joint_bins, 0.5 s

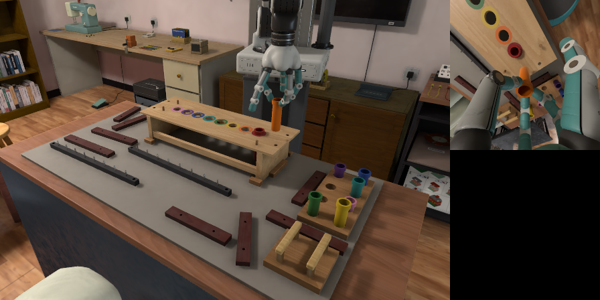R joints -17 14 113 0 52 -60, 511 139 244, 0 1 -100, 23 97 1, 25, tips 0 -21 145, 90 -29 144, 12 17 145, -12 17 145, -90 -29 145. Torso joints 711. Base. Camera 1354 310 571, -81 -32 -50, -36 93 0

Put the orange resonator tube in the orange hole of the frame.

167 110 158 128 116 89 17 128 128 128 127 128 129 129 127 128 127 127 127 128 128 128 128 128 128 128
